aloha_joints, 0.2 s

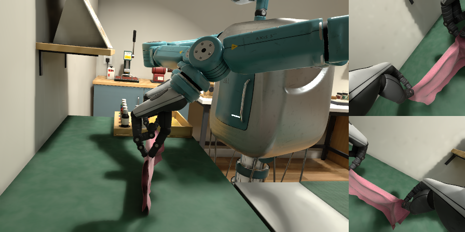R joints 87 -3 -92 101 43 -102 125, 440 94 936, 6 20 -98, 93 -37 -1, 0, tips 16 50 122, 16 65 125, 7 45 63. L joints 105 65 -110 116 60 -48 41, 512 272 934, 2 7 -100, -93 36 0, 0, tips 17 -41 123, 18 -55 124, 7 -45 63. Torso joints 288. Base. Camera 670 761 1131, -38 -90 -22, -92 37 9
[1.841, 1.133, -1.922, 2.020, 1.041, -0.840, 0.719, 0.00, 0.017, -0.041, 0.123, 0.018, -0.055, 0.124, 0.007, -0.045, 0.063, 1.522, -0.050, -1.610, 1.760, 0.747, -1.786, 2.185, 0.00, 0.016, 0.050, 0.122, 0.016, 0.065, 0.125, 0.007, 0.045, 0.063, 0.288, 0.000, 0.000, 0.000]

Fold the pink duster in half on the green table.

[1.804, 1.073, -1.918, 1.945, 1.027, -0.808, 0.727, 0.00, 0.017, -0.055, 0.117, 0.019, -0.040, 0.118, 0.007, -0.045, 0.063, 1.507, -0.027, -1.625, 1.718, 0.722, -1.730, 2.151, 0.00, 0.018, 0.062, 0.116, 0.018, 0.049, 0.120, 0.007, 0.044, 0.063, 0.288, 0.000, 0.000, 0.000]
